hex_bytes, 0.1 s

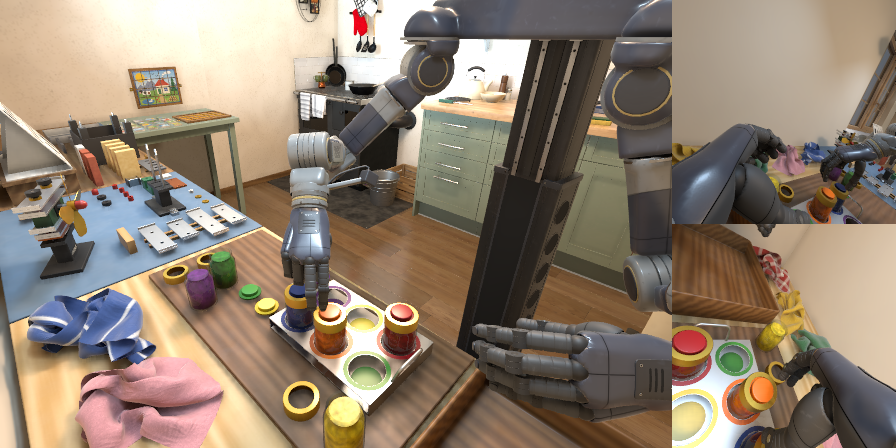R -30 380 477, 0 100 -3, 0 -3 -100, 59, tips 15 9 124, 24 84 125, 7 84 126, -10 39 63, -22 39 58. L 191 288 287, -60 38 71, 80 32 51, 76, tips 15 -1 125, 21 -92 126, 4 -92 125, -12 -93 122, -28 -94 108. Base. Camera 524, 0 47 88, 100 0 0

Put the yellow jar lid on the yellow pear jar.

6F17388228068068A662E8008008008008008008008008008008008008017FD80F800800800800800800344800800800800800800800800800800800800800800800800800800
